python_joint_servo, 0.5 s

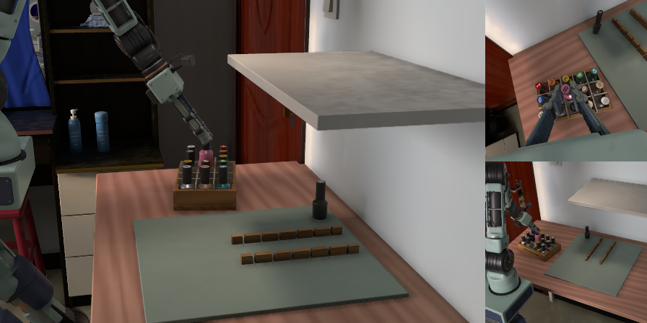R joints -9 17 22 129 -78 29 109, 500 145 156, 56 -11 -82, -19 -98 0, 20. Torso joints 319. Base. Camera 290 -1277 536, 20 93 -30, 98 -21 0
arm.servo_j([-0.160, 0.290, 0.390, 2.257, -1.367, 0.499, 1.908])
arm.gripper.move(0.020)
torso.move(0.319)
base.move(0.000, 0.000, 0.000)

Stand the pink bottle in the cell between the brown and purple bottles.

arm.servo_j([-0.167, 0.405, 0.387, 2.279, -1.632, 0.520, 2.177])
arm.gripper.move(0.012)
